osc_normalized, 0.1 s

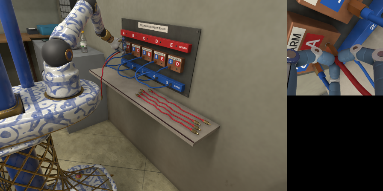R 638 424 999, 78 1 -62, -62 -1 -78, 9, tips 0 -10 128, 13 6 131, -12 6 131. Base. Camera -92 -741 1314, 56 69 -46, 79 -61 4

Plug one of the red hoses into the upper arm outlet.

[0.022, 0.000, -0.001, 0.000, 0.000, 0.000, 1.00, 0.000, 0.000, 0.000, 0.000, 0.000, 0.000, 0.000, 0.000, 0.000, 0.000, 0.000, 0.000]
